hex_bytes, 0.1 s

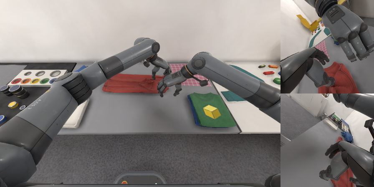R 151 462 386, 1 100 -1, -100 1 5, 54, tips 17 12 124, 27 82 125, 6 82 124, -16 82 121. L 120 455 509, 1 100 0, -99 1 -13, 54, tips 17 -11 123, 27 -82 124, 6 -82 124, -16 -82 121. Base. Head 0 50. Camera 1333, 0 77 64, 100 0 0

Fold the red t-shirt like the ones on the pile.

81C7F18127FE7FE7D26D180080080080080080080080080080080080082677781D7FF7F68706CD800800800800800800800800800800800800800800800800800
